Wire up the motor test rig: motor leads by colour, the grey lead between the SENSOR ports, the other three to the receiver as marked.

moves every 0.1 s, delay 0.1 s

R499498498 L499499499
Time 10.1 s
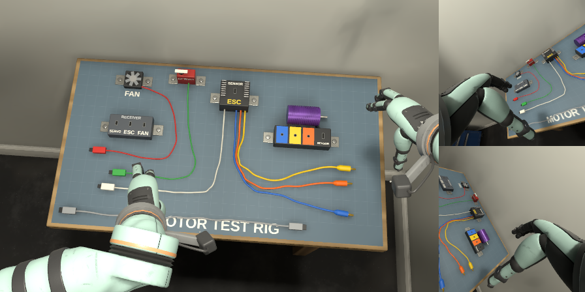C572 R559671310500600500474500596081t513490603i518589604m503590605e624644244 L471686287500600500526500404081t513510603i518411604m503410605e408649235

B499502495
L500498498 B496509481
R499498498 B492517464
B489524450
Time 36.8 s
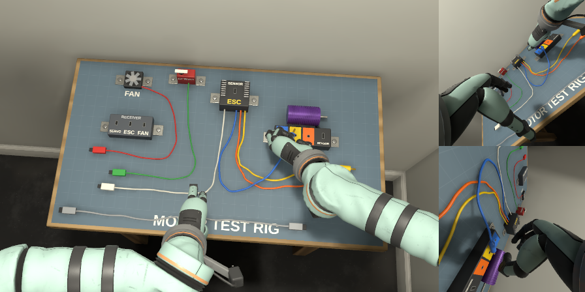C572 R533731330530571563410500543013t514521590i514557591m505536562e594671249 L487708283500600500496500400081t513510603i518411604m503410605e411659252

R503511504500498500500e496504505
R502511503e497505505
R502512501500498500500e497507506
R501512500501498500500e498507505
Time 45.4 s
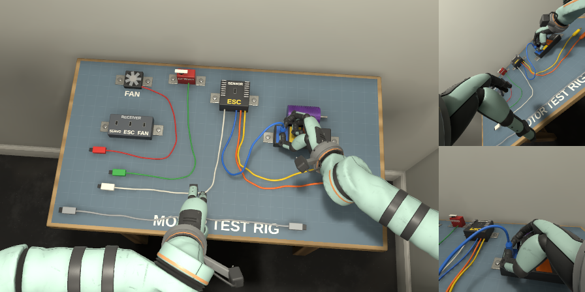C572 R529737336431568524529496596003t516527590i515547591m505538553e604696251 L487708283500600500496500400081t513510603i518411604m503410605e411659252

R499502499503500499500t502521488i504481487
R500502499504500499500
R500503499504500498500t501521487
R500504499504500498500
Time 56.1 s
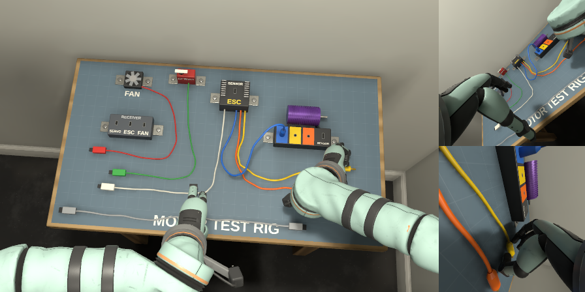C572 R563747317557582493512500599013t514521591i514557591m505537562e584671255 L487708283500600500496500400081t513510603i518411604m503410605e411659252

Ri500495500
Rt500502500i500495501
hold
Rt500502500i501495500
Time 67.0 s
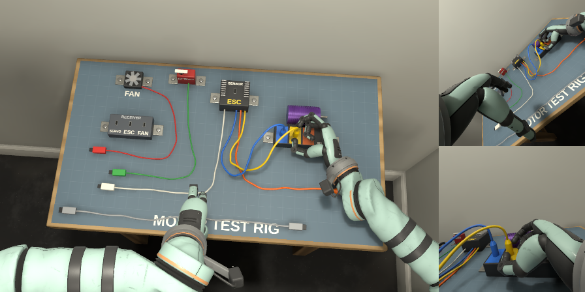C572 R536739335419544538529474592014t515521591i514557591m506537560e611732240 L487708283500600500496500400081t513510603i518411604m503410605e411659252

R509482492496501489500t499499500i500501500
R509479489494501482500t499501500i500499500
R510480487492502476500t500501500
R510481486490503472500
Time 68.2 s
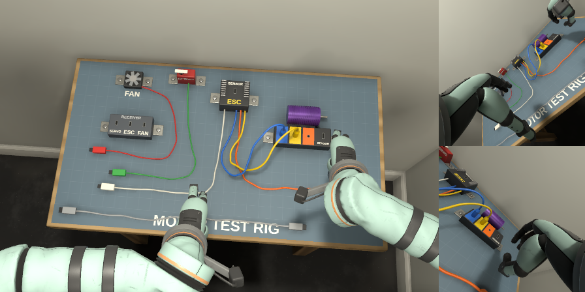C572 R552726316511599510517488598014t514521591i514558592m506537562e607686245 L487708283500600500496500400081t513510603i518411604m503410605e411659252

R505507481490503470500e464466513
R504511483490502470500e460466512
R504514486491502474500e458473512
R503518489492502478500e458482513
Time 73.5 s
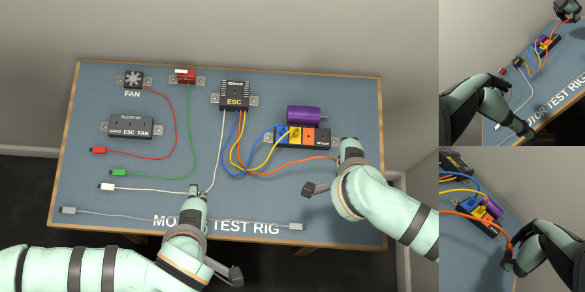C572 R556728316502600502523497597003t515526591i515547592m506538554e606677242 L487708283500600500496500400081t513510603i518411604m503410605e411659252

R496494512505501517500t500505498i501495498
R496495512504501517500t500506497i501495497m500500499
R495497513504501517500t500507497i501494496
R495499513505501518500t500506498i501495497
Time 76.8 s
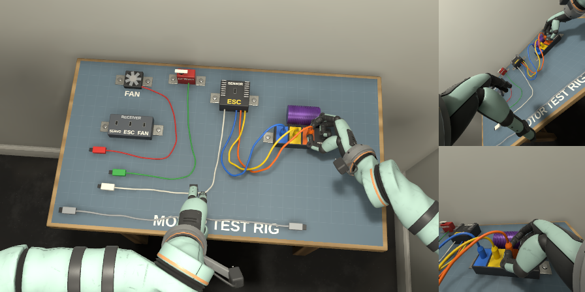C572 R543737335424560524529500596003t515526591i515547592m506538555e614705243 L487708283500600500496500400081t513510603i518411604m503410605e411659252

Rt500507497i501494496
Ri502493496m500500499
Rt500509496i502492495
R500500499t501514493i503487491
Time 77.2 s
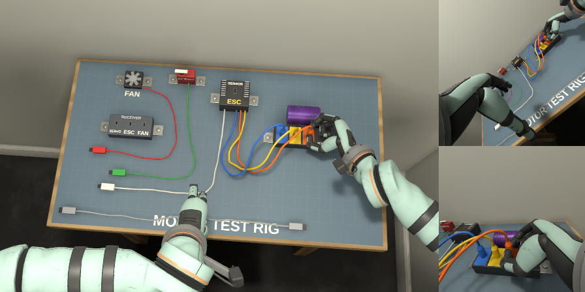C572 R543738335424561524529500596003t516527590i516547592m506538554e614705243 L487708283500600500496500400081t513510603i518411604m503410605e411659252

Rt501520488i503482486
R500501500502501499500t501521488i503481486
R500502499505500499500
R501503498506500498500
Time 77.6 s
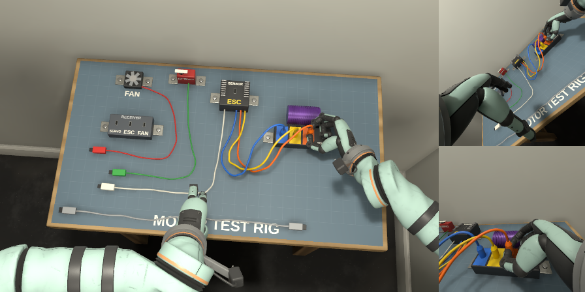C572 R543738335424561525530498595003t517527590i516547591m506538553e614705243 L487708283500600500496500400081t513510603i518411604m503410605e411659252

R501503499506500498500t500521487
R500504499506500498500
R500504499507500498500
hold
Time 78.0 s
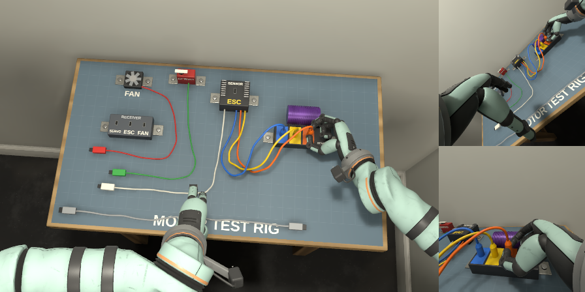C572 R543738335426560530529489595002t518527591i516546592m506538553e615709241 L487708283500600500496500400081t513510603i518411604m503410605e411660252

hold
R500502500501500500500
hold
Rt499526481i505478481
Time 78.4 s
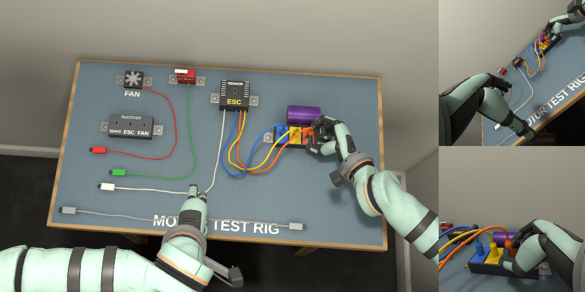C572 R543739335426559533529484594002t518527591i516546592m506538553e615711241 L487708283500600500496500400081t513510603i518411604m503410605e411660252

Rt500527480i506477480
R500503500501500499500t500528479i506476479
R500504500503500498500
R500505500504500498500
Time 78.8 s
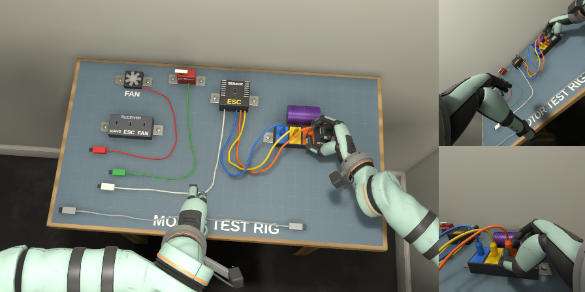C572 R543739335427559534529482594002t519528591i516546592m506538553e615711241 L487708283500600500496500400081t513510603i518411604m503410605e411660252

R501506500504501499500
R501507500503501499500
R500507500
R500507499
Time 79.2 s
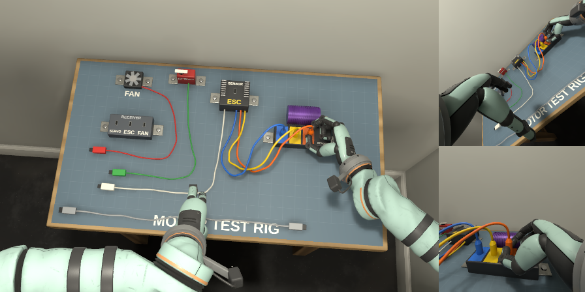C572 R543739335428559537529476593000t521529591i516547592m506538553e616715240 L487708283500600500496500400081t513510603i518411604m503410605e411660252

R501508499
R501508500
R501508500499500500500
hold
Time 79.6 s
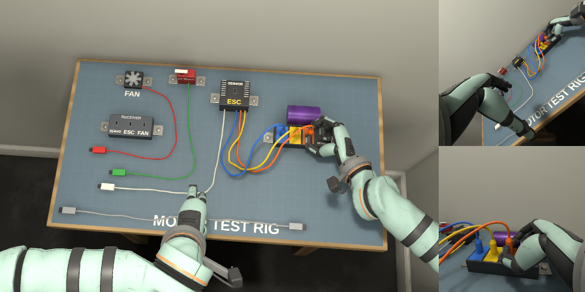C572 R543740335428559538529476593000t522530590i515547592m506538553e615716240 L487708283500600500496500400081t513510603i518411604m503410605e411660252

Rt498524480
hold
R500507499
R500506498
R500506497
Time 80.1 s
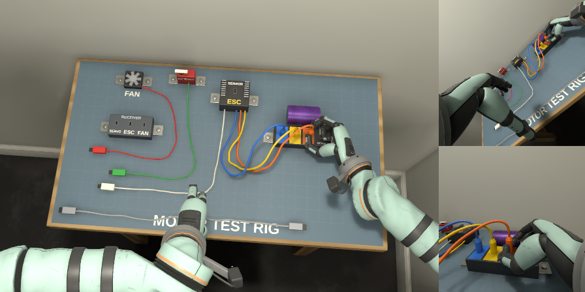C572 R543740335428559537529476593000t523531589i515547592m506538553e615716240 L487708283500600500496500400081t513510603i518411604m503410605e411660252

hold
hold
R500506497
R500507498
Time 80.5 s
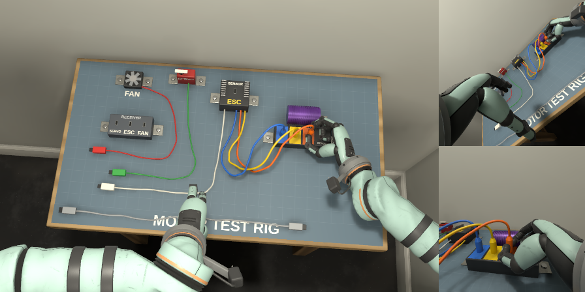C572 R543740335428559537529476593000t523531589i515547592m506538553e616716240 L487708283500600500496500400081t513510603i518411604m503410605e411660252

R500507498t496523483
hold
hold
R500504498
R500501498
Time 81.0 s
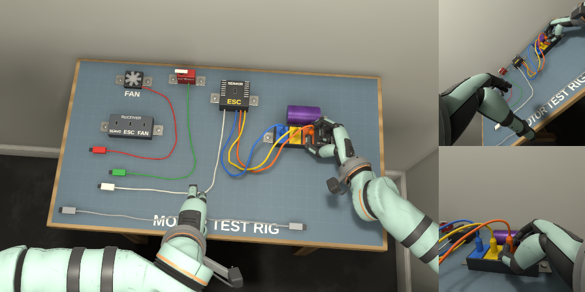C572 R543740334428559537529476593000t524532589i515548592m506538553e616716240 L487708283500600500496500400081t513510603i518411604m503410605e411660252

R500499498
R500497498t497518488i505479484
Rt499507496i502491496
Rt501500499i500501500
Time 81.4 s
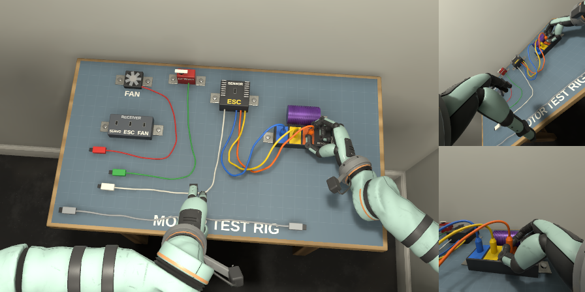C572 R543740334428559537529477593000t523532590i515548593m506538553e616715240 L487708283500600500496500400081t513510603i518411604m503410605e411660252

Rt501499499
Rt500499499i499502499
Rt500498499i500501499
Rt498495500i499505499m500500501
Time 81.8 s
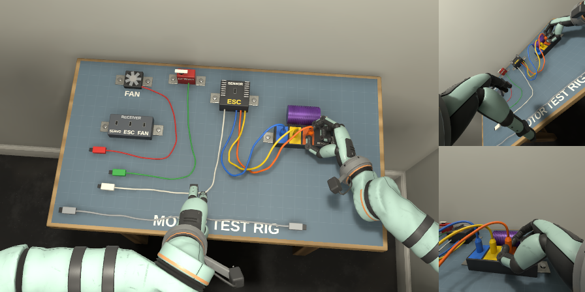C572 R544740334428559537529477593002t524530590i515550593m506538553e616715240 L487708283500600500496500400081t513510603i518411604m503410605e411659252

Rt495491502i499508499m500499505
Rt493494501i499506499
Rt494497501i500502500m499500505
R499498499499500500500t495500500m499500505
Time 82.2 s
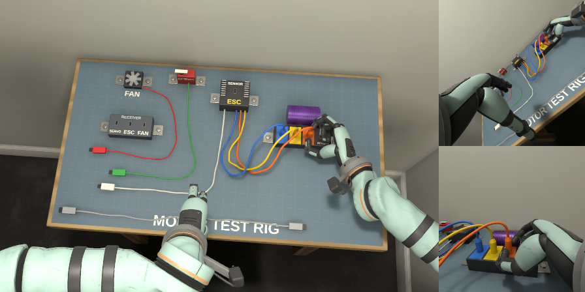C572 R543740334428559537529477593011t520523591i514556592m506537557e616715240 L487708283500600500496500400081t513510603i518411604m503410605e411659252

R498496500494500499500i500499500
R498493500488501498500
R498492500485501497500
R498493499485500497500m500500501e490472510
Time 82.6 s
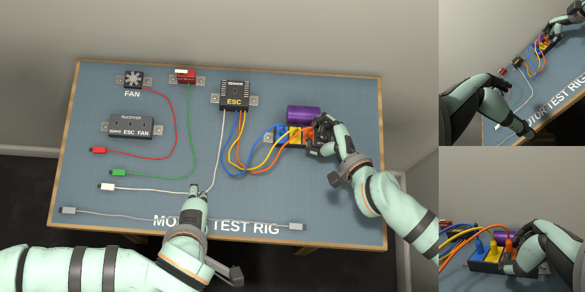C572 R543739334429563532529486594011t515523591i514556592m505537561e615709241 L487708283500600500496500400081t513510603i518411604m503410605e411659252

R499495499491500498500e493483507
hold
hold
hold
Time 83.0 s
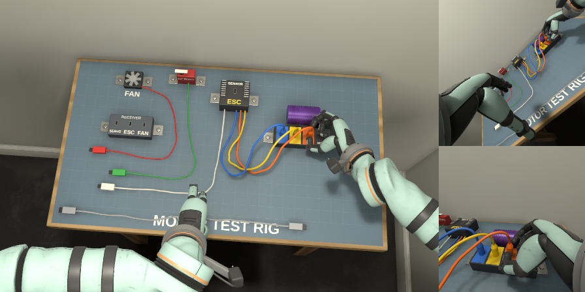C572 R543738334431569523529498596011t515523591i514556592m505537562e613701244 L487708283500600500496500400081t513510603i518411604m503410605e411660252

R499494498
R498490498
R498489499
R498490500
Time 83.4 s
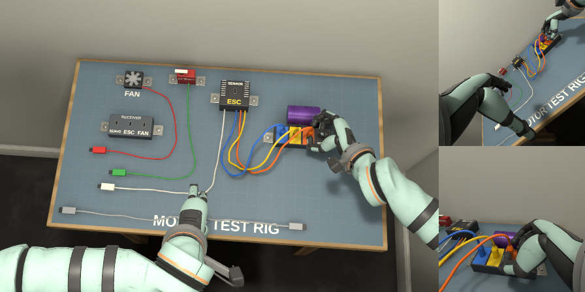C572 R543736334431569523529498596011t515523591i514556592m505537562e613700243 L487708283500600500496500400081t513510603i518411604m503410605e411660252

R499493499
hold
hold
Rt500503500i501497500
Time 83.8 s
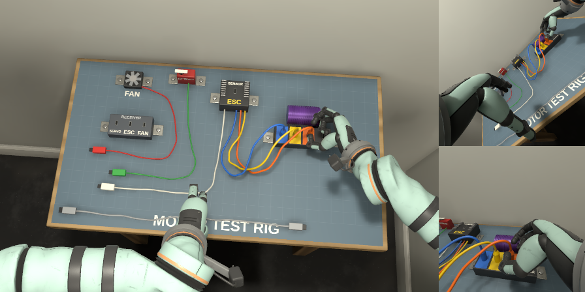C572 R543733334431569523529498596011t515523591i514556592m505537562e613699243 L487708283500600500496500400081t513510603i518411604m503410605e411660252

Rt500505500i501495500
hold
Ri500495500
Ri500495500
Rt500501500i501495500
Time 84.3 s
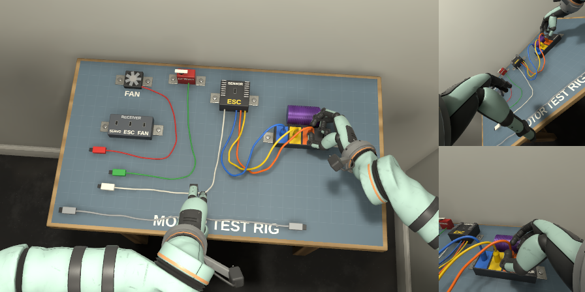C572 R543733334431569523529498596004t515527591i515551592m505537562e613699243 L487708283500600500496500400081t513510603i518411604m503410605e411660252

Rt500502500i501495500
Rt500503500i501495500
Rt500504500i500495500
Rt499504500i500495499
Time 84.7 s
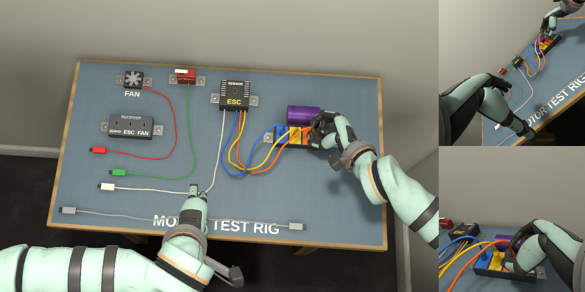C572 R543733334431569523529498596000t515529591i516546592m505537562e613699243 L487708283500600500496500400081t513510603i518411604m503410605e411660252

Rt500505499i501495498
Rt500505499i501495498
Rt500502498i501497498
Rt500506497i501494496m500500499
Rt501509494i502490493m500500497
Rt501511494
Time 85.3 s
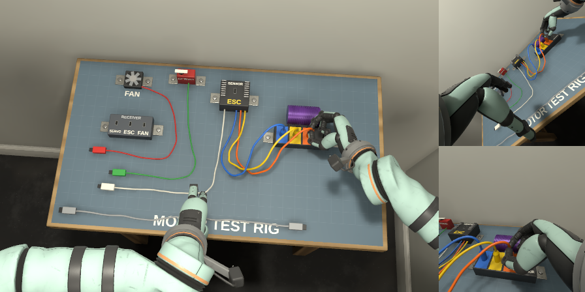C572 R543733334431569523529498596000t515531591i517543592m505537562e613699243 L487708283500600500496500400081t513510603i518411604m503410605e411660252

R499499499i501490493m500500497
R499500499m500500497
R500501499t501510495
Rm500500497
hold
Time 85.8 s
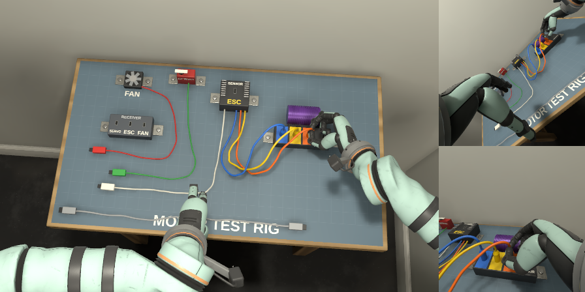C572 R543733334431569523529498596000t515531590i516543592m505537557e613699243 L487708283500600500496500400081t513510603i518411604m503410605e411660252

Rm500500498
Rm500500498
Rm500500498
R499501500
R499501501m500501498
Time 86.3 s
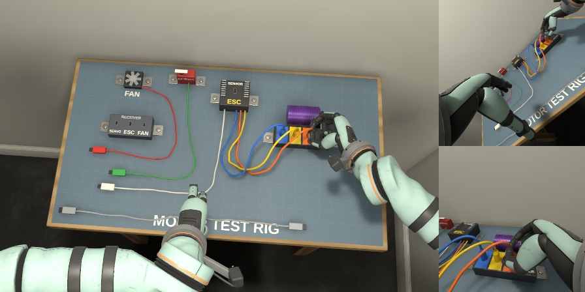C572 R543733334431569523529498596000t515531590i516543592m505537554e613699243 L487708283500600500496500400081t513510603i518411604m503410605e411660252

R499503501
R499505500
R499506499
R500508500
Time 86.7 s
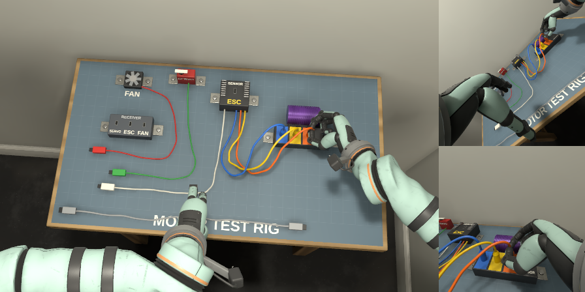C572 R543733335431568523529497596000t515531590i516543591m505538552e612700244 L487708283500600500496500400081t513510603i518411604m503410605e411660252

R500510500
R500511500
hold
hold
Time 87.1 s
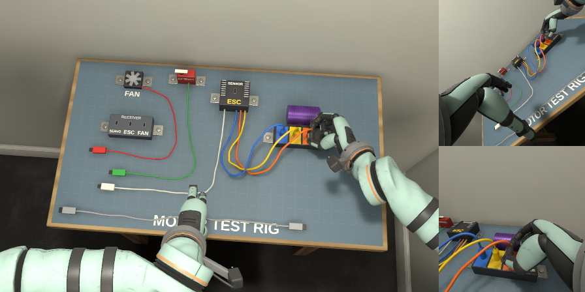C572 R543735335431568523529497596000t516532589i517542590m505538552e612701244 L487708283500600500496500400081t513510603i518411604m503410605e411660252

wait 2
Li499500500m500506500
Li498500500m500528495
Li496500500m501547477
Li496500500m502545463
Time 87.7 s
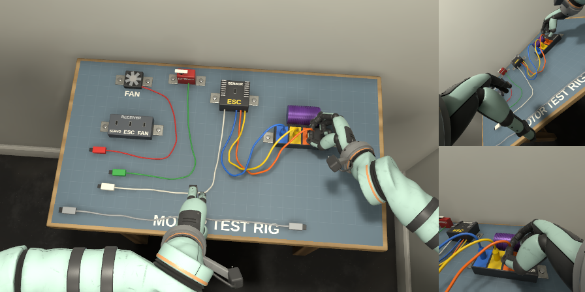C572 R543735335431569523529497596000t516532589i517542590m505538552e612701244 L487708283500600500496500400081t513510603i517411604m503419605e411660252

Lm502527465
hold
hold
Lm500500495
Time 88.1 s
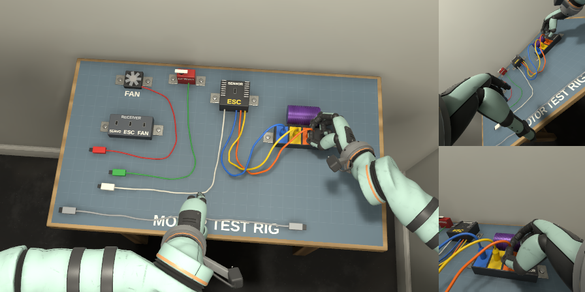C572 R543735335431569523529497596000t516532589i517542590m505538552e612701244 L487708283500600500496500400060t513510603i513412604m505463567e411660252

Rt500511495i502489494m500500501
R500503500t502519489i504483487
R500501499t503525482i505478480
R500499499
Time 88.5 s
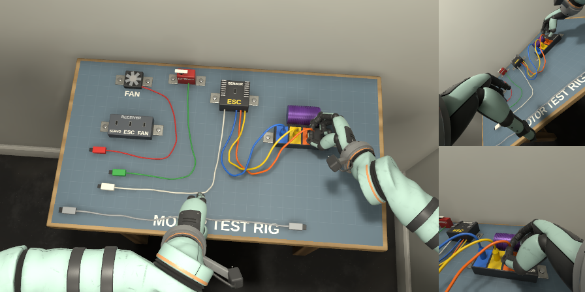C572 R543735335431569523529498596000t516532589i516541590m505538553e612701244 L487708283500600500496500400060t513511603i513412604m505463563e411660252

R500497499i505479481
Rt501516490i503487489m500500502
Rt499500499i500504499m500499503
Rt498487501i498517501m500499508
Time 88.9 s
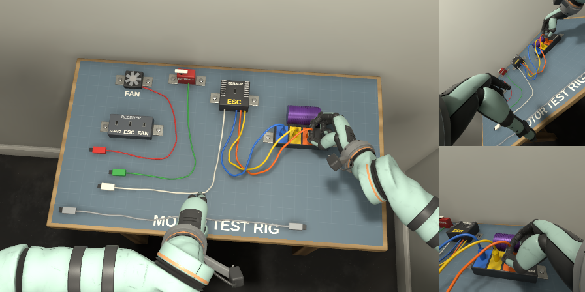C572 R543735335431569523529498596000t516534589i517541590m505538553e612700244 L487708283500600500496500400060t513511603i513412604m505463563e411660252

Rt497484501i497520501
Rt498483501i497519501
Rt498487501i498508501m500500503
Rt500496500i500501500
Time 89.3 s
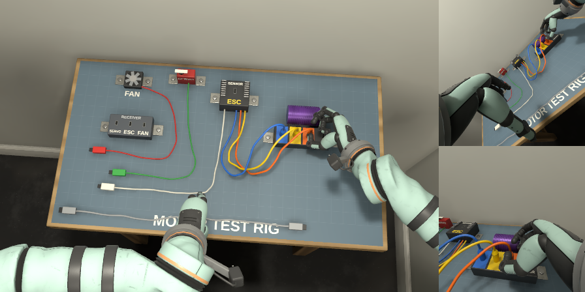C572 R543735335431569523529498596014t514521590i514559591m505537561e612700244 L487708283500600500496500400060t513511603i513412604m505463563e411659252

R499498498t500497500i500503500 L498499499500500501500t500498501i500503501
R500492498499500499500t500498500i500504500 L493501500500500505500t500492501i500508499
R501484496499500496500 L486503502501501509500t500489498i499512494
R501477488498499489500 L477504503501501511500t500488494i500512490
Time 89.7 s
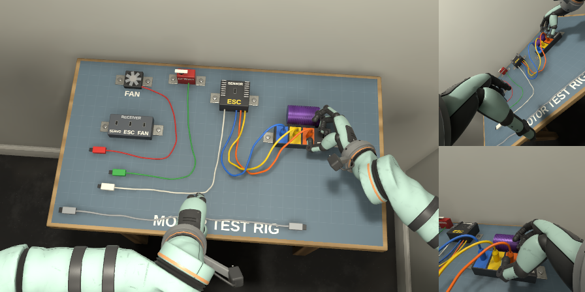C572 R543733335431569522529498596023t514515591i514563591m505536563e612699244 L486709283497600500496500400057t513509604i513416605m505463563e412659252

R499473480497498482500t500503500i500497500 L470506504501501511500i500511487
R495475473495497476500t500505500i500495500 L462509505501501511500i501510491
R492481468494497471500 L455511507501501511500t497502492i501510495
R489488466494497469500i500496500 L454512508501501512500i501509499
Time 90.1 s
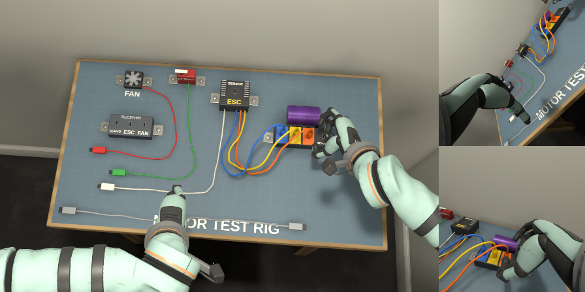C572 R543724327450585517526496596022t513515591i514563591m505536563e611688242 L473712286480598502495501400031t514491605i513432593m505463563e406661249

R488493465494496469500 L454513508501501512500t499501487i500505500
R488498464494496469500 L455514507500501511500t499494491i500504500
R487502463493497469500t500499500e468469511 L456515507500501511500t501489495
R487506464493497469500t501504499i501494498m500500499e461469512 L456516507501501512500t501489497
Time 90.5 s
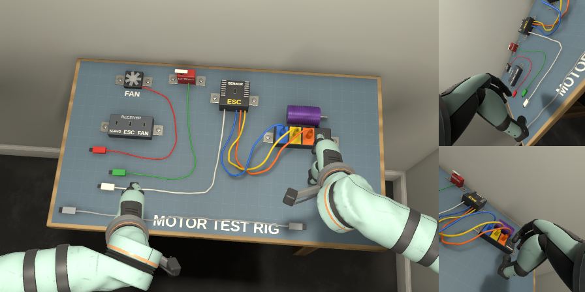C572 R540722311493599508519493598017t513519591i514559591m505536563e603675244 L452718290464593503493500400028t513492593i514440592m505463563e394667245

R487510465494496469500t501500500i500499500m500501500 L456517507501501512500t500494499i500503499
R487514467494497469500t501504499i501496499m500500499 L458520507501501512500t500493498i502511496m500500498
R488517469494497470500t500500501i500503501m500500501 L461522506501501511500t500499500i500499500m500501500
R490521473494497473500t499500500 L469522505501501511500t501498500i500497501
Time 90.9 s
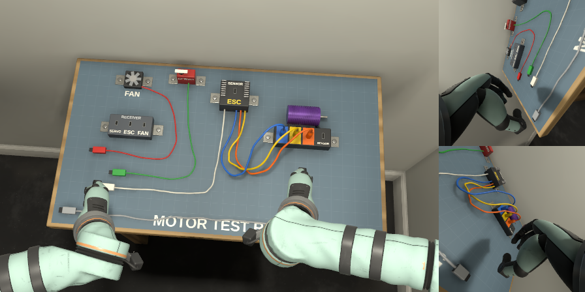C572 R536726296538592500511495599014t514520590i514556591m505537562e585663249 L432726293448585505491500400015t513482590i515444590m505463562e384675240

R492522479495498478500i499503501 L478521503502501512500i499494502m500500501
R496519487497499484500t500499500 L489517501502501512500
R499514493498499489500 L497512500501501511500
R500507497 L501506500
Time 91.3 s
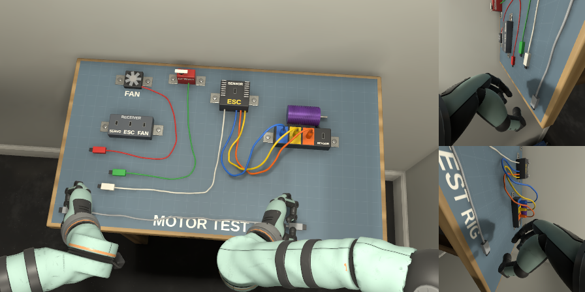C572 R533735287567574496507499600015t514520590i514559592m505537563e564660254 L420736295434575507489500401014t514480590i514441591m505464562e381681240

L502501499500500502500
L501498498
hold
hold
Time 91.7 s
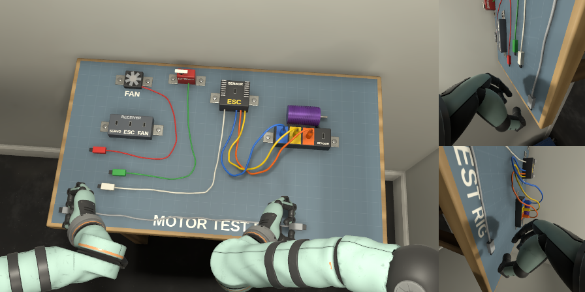C572 R533737286571571496506500600015t514520591i514559592m505537563e560660255 L420738295430571508489500401014t514479590i514441591m505463562e383681242

hold
R502500499 L502498499
R502500499 L502497498
hold
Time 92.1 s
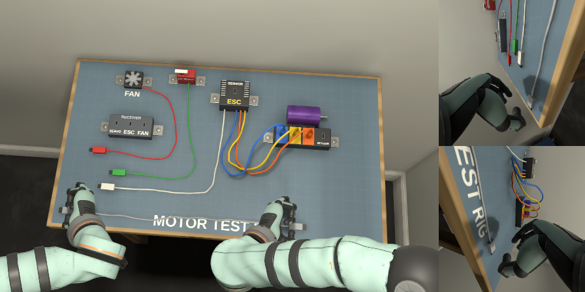C572 R533737286571571496506500600015t514520591i514559592m505537563e560660255 L420738295430571508489500401014t514479590i514441591m505463562e383681242

hold
hold
R503504499500499500500 L499503499500499500500
R506509499 L498508498500498500500
R506511499500499500500 L498511498500498500500
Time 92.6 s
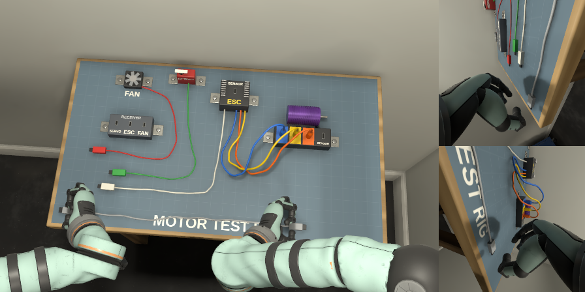C572 R534738286571571496506500600015t514520591i514559592m505537563e561661255 L420738295430571507489500401014t514479590i514441591m505463562e383682242

R504512499500499500500 L498511498501498500500
R503512498500499500500 L499511498501498500500
R503511498500499500500 L500510499500498500500
R502508499 L500507499
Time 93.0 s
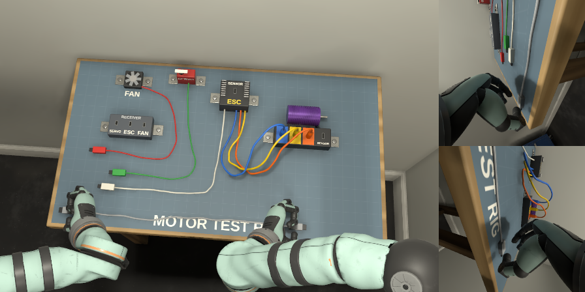C572 R535744286571570497504500600015t514520591i514559592m505537563e561664257 L419744295430571505493500400014t514479590i514441591m505463562e383684244

R501506499 L501505499
hold
hold
Rt500503500i500497500 Lt500497500i500503500
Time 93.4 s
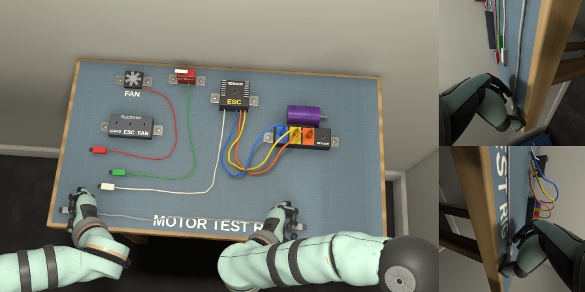C572 R536747286571570497504500600015t514520591i514559592m505537563e560666259 L419747295430571504494500400014t514479590i514441591m505463562e384685245

Rt501505500i501495500 Lt500495500i500505500
Ri501495500
Ri501495500 Li500505500
Rt500502500i500495500 Li500505500
